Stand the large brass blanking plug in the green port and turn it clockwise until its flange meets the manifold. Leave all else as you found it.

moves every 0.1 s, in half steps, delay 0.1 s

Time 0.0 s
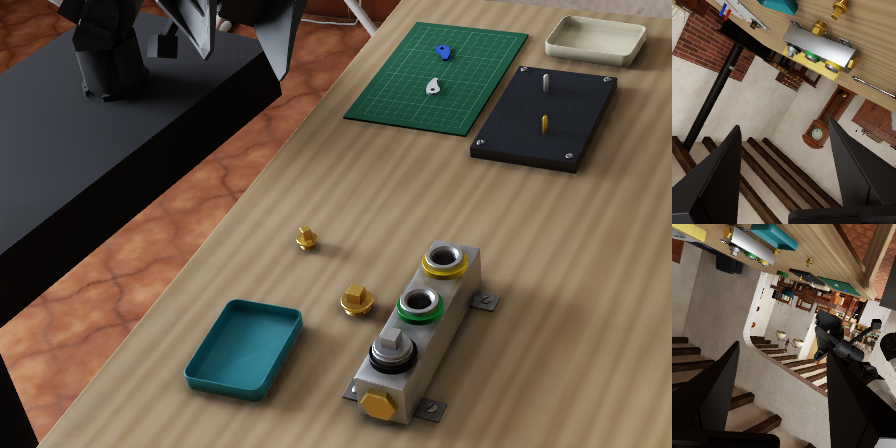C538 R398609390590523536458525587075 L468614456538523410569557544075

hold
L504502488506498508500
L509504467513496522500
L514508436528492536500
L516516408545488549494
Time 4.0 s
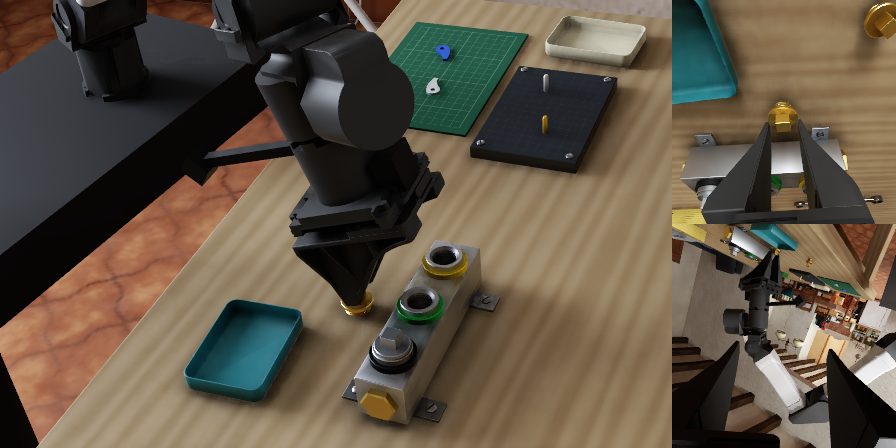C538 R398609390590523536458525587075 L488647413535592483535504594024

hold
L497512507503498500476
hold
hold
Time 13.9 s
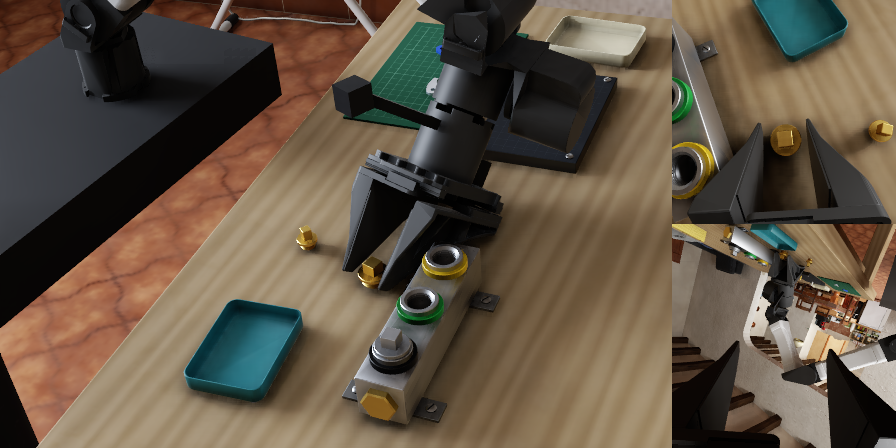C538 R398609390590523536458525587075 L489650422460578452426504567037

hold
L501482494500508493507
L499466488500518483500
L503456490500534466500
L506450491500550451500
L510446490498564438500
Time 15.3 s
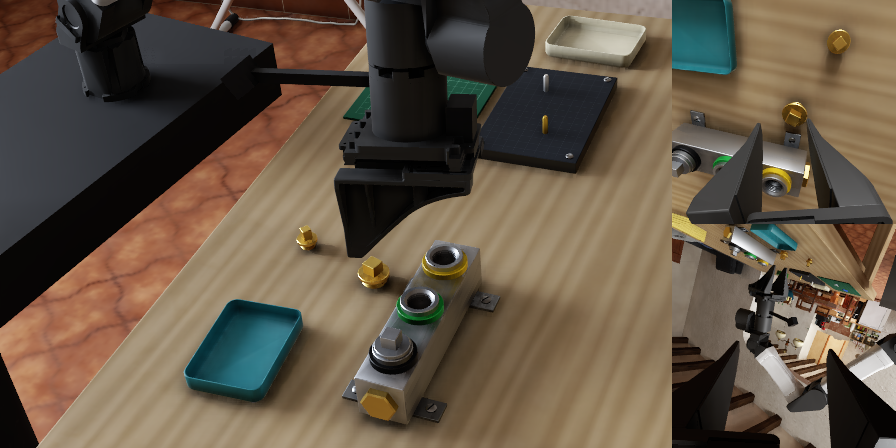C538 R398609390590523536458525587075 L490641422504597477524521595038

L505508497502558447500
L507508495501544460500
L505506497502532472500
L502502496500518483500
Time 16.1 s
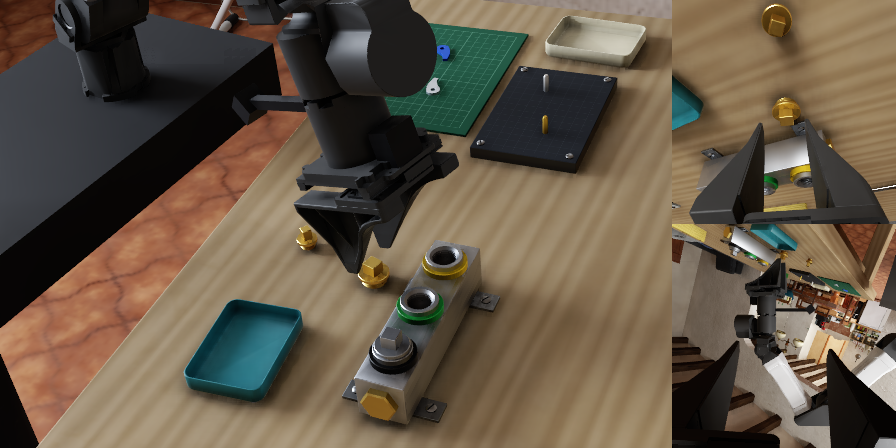C538 R398609390590523536458525587075 L491644421529592474565502576035

L513528511502492499500
L510530507500492500500
L509528506501492502500
hold
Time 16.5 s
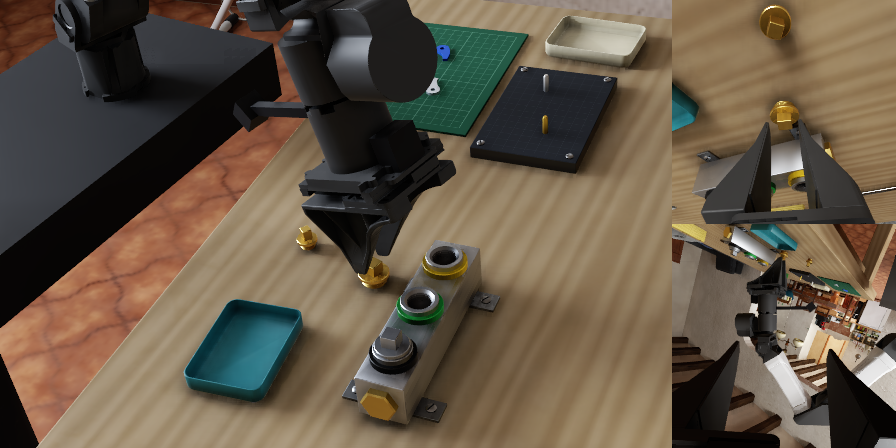C538 R398609390590523536458525587075 L492646422530592474563501577024

hold
hold
L502512506503498500476
hold
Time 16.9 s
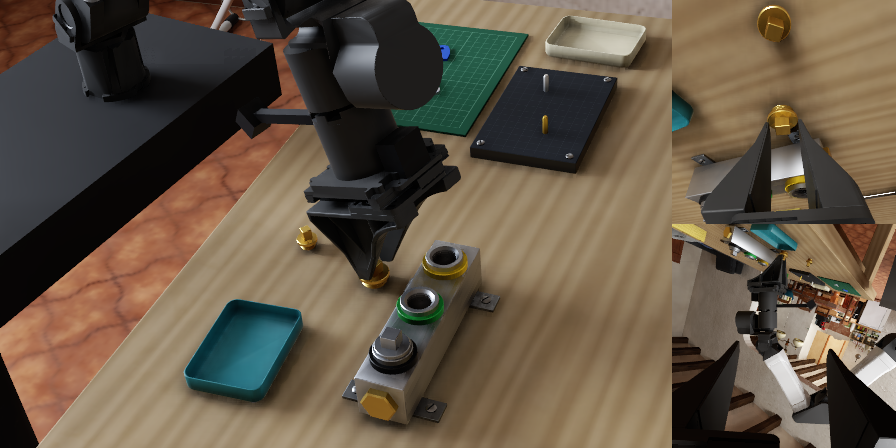C538 R398609390590523536458525587075 L492647422530592474562502578024

hold
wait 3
L504480499500498497500
L507448493498496497500
L505416487498492497500
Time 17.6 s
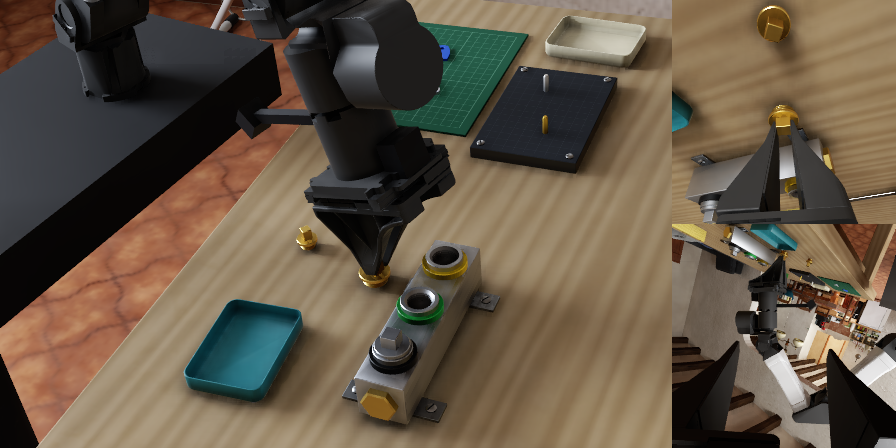C538 R398609390590523536458525587075 L492647422530592474562502578011

L504392475495484496500
L509390457495476496500
L513404442496468498500
L520430432497464500500
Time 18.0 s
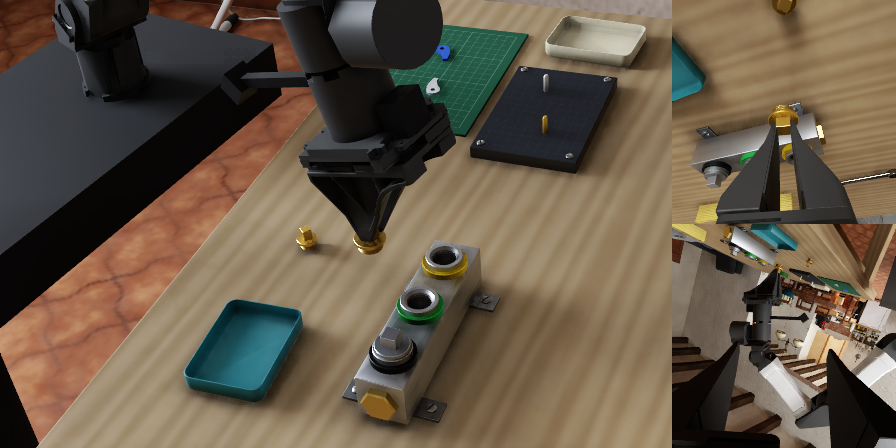C538 R398609390590523536458525587075 L492636420531593478556501583011

L527464427500460500500
L531500434502462503500
L530522442502468503500
L525526455501476502500
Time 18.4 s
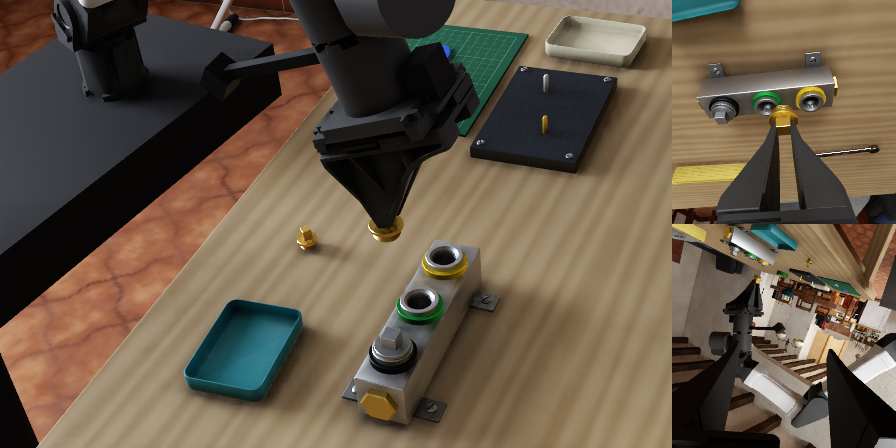C538 R398609390590523536458525587075 L497626408535592483537503593011

L517520468503484500500
L511512480
L506506488502496499500
hold
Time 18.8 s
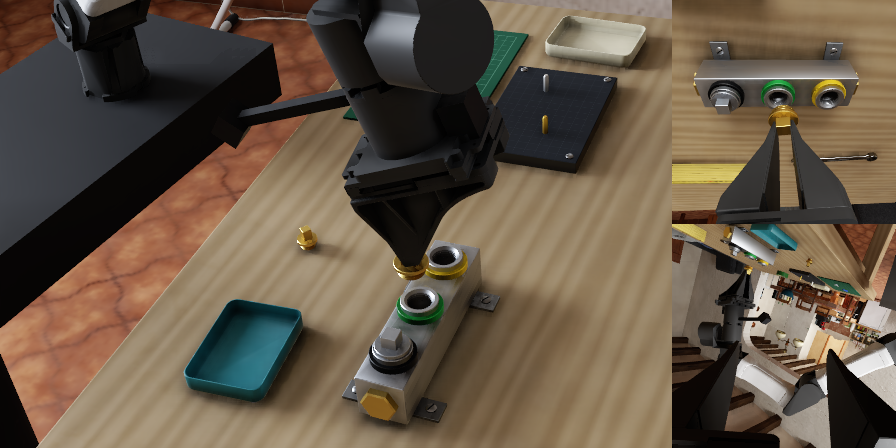C538 R398609390590523536458525587075 L500630402536592487526503596011

hold
L501512494500494500500
L501520494500488500500
L501526492500482500500
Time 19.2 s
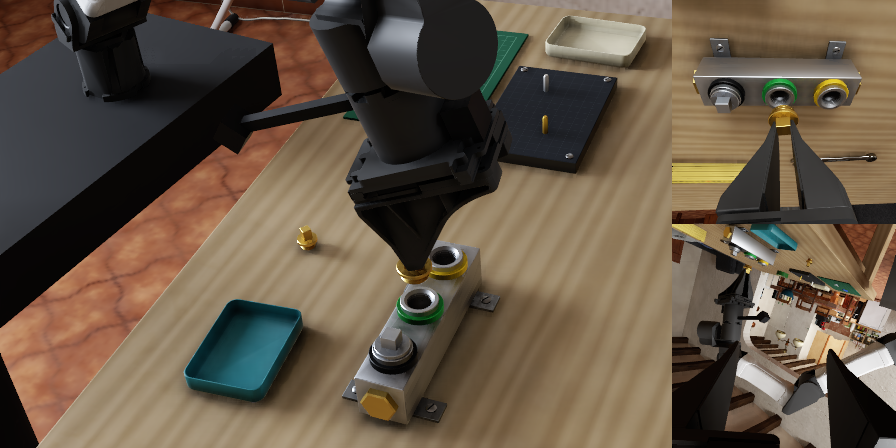C538 R398609390590523536458525587075 L500630402536592487525503597011

L503526493500480500500
L501524494500480500500
L502520496500482500500
L502514496499488498500
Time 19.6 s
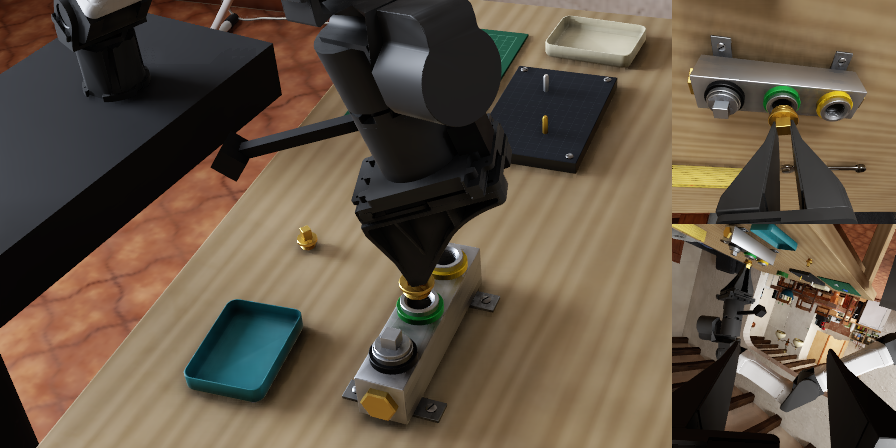C538 R398609390590523536458525587075 L501634401537593491513504599011

L500512497499492498500
hold
hold
hold
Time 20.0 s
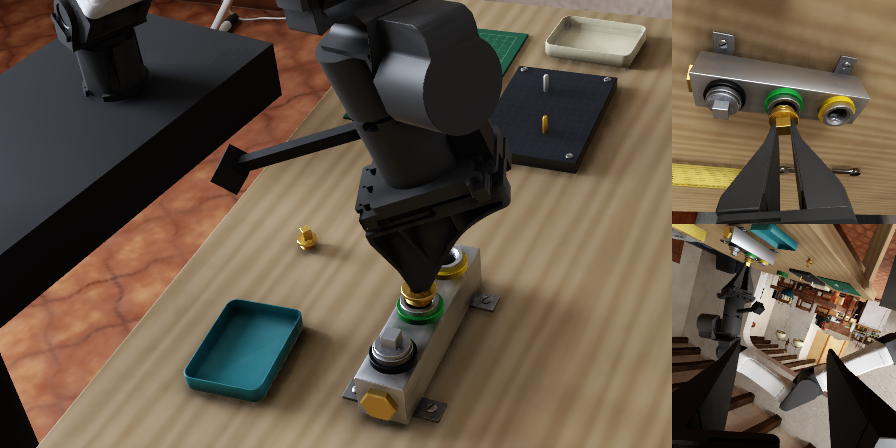C538 R398609390590523536458525587075 L501635401537592492509505599011

L499506498502498499500
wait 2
L498502504503496500500
L496500508503490500500
L493506507503488500500
L496510505503486500500
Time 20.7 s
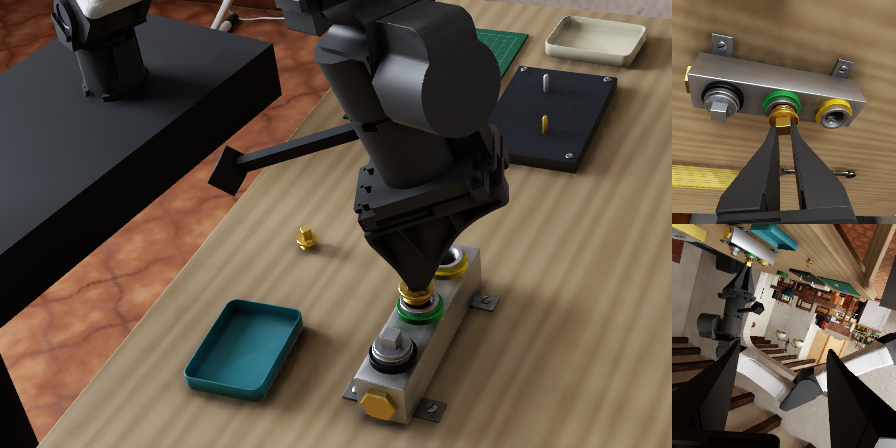C538 R398609390590523536458525587075 L500635402537593494506504600011

L497512502503488500500
L497514502503490500500
L497514500500492500500
hold
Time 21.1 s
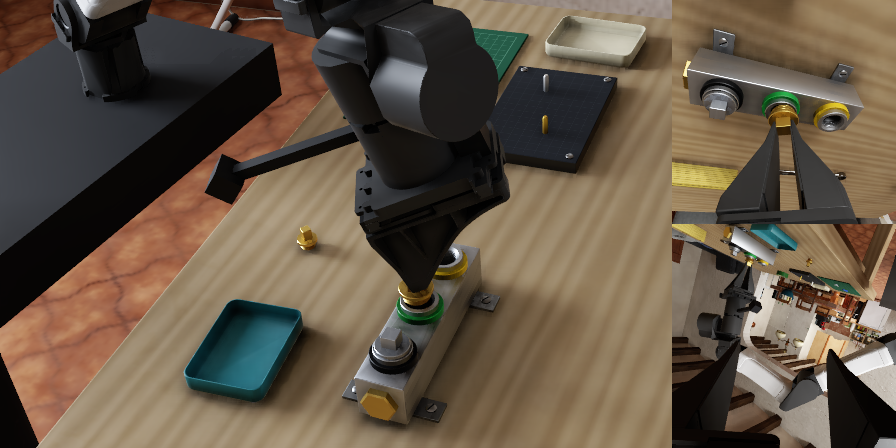C538 R398609390590523536458525587075 L501635402538593496499505600011

L497514502503498500500
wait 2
L498504497502512499500
L500500493500526497500
L507500495501544494500
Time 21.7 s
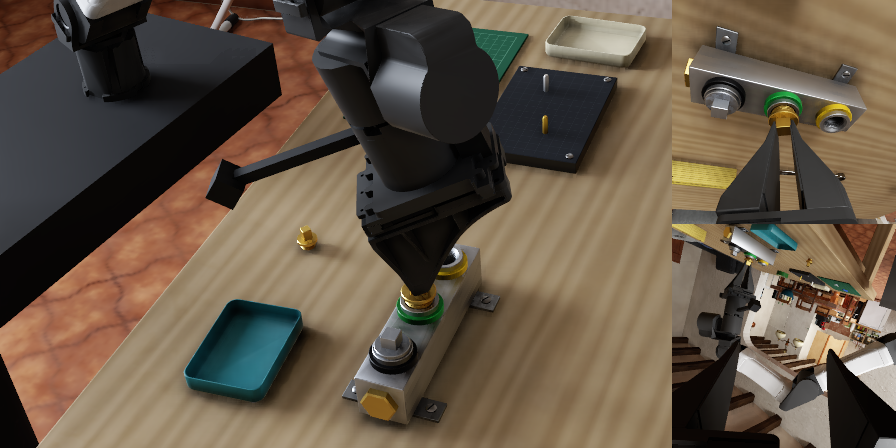C538 R398609390590523536458525587075 L501635401538592495499506600011

L510502497501556494500
L509502496499566496500
L509502496501572494500
L509502496501574494500
